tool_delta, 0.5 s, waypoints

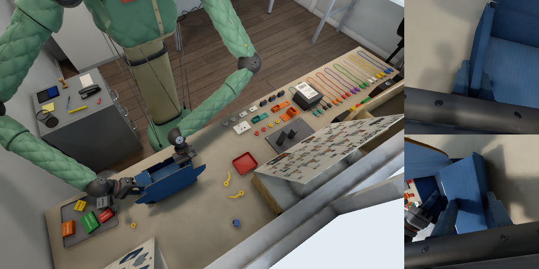R -323 961 253, 68 72 13, -65 68 -35, 47. L -105 1011 370, 25 85 -46, -88 0 -48, 10. Base. Camera 1033, -4 87 49, 100 4 0

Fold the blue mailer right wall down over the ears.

R495479519452507487499 L495501506500505500498 B500500500
